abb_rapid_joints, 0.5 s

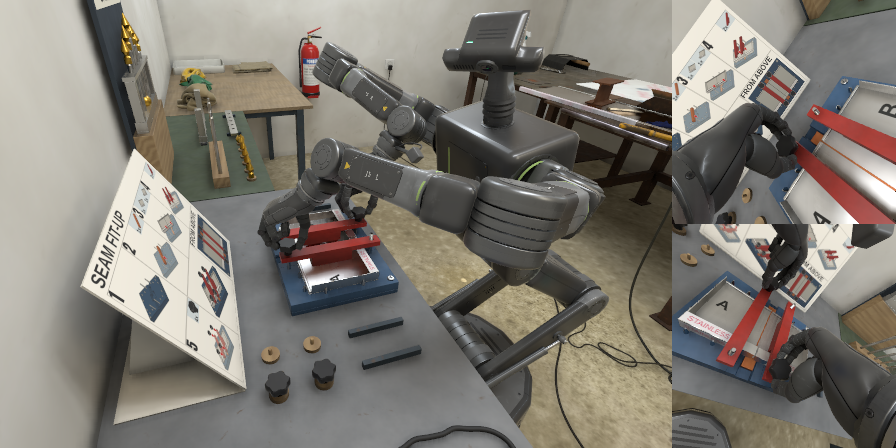R joints 132 23 -97 135 80 -91 119, 377 -42 897, 0 1 -100, 99 -12 -1, 30, tips 15 24 124, 24 69 125, 6 69 125, -10 41 58, -21 40 52. L joints 123 30 -102 100 80 -59 50, 566 36 898, 0 1 -100, -89 46 1, 31, tips 15 -23 124, 24 -68 126, 7 -70 125, -10 -41 57, -21 -41 52. Torso joints 149. Base. Camera 677 658 1353, -28 -79 -55, -95 32 2
T_ROB_R: MoveAbsJ [132.4,22.6,-97.3,135.4,80.1,-91.0,118.9], vmax, fine, tool0;
T_ROB_R: g_MoveTo 30.2;
T_ROB_R: Set_thumb [14.6,23.7,124.0];
T_ROB_R: Set_index [24.1,69.3,125.0];
T_ROB_R: Set_middle [5.8,68.5,125.0];
T_ROB_R: Set_ring [-9.8,40.5,57.9];
T_ROB_R: Set_little [-21.2,39.9,52.5];
T_ROB_L: MoveAbsJ [123.1,29.7,-102.4,100.4,79.9,-59.0,49.5], vmax, fine, tool0;
T_ROB_L: g_MoveTo 30.7;
T_ROB_L: Set_thumb [15.1,-23.4,124.3];
T_ROB_L: Set_index [24.3,-68.4,125.7];
T_ROB_L: Set_middle [6.7,-69.8,125.4];
T_ROB_L: Set_ring [-10.0,-40.7,57.4];
T_ROB_L: Set_little [-21.4,-40.5,52.3];
Set_torso [149.2];
Set_base [0.0,0.0,0.0];

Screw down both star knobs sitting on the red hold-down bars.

T_ROB_R: MoveAbsJ [139.6,6.2,-105.7,117.7,106.5,-100.2,158.6], vmax, fine, tool0;
T_ROB_R: g_MoveTo 15.1;
T_ROB_R: Set_thumb [16.5,32.9,122.6];
T_ROB_R: Set_index [23.4,64.9,124.5];
T_ROB_R: Set_middle [5.9,64.5,124.0];
T_ROB_R: Set_ring [-10.1,42.4,56.2];
T_ROB_R: Set_little [-21.1,40.7,51.5];
T_ROB_L: MoveAbsJ [106.2,29.7,-81.3,82.9,106.9,-67.1,-25.3], vmax, fine, tool0;
T_ROB_L: g_MoveTo 16.7;
T_ROB_L: Set_thumb [14.1,-27.9,123.9];
T_ROB_L: Set_index [23.5,-66.0,125.1];
T_ROB_L: Set_middle [6.7,-67.7,124.8];
T_ROB_L: Set_ring [-10.0,-42.2,56.9];
T_ROB_L: Set_little [-21.3,-41.5,51.6];
Set_base [0.1,0.1,0.0];
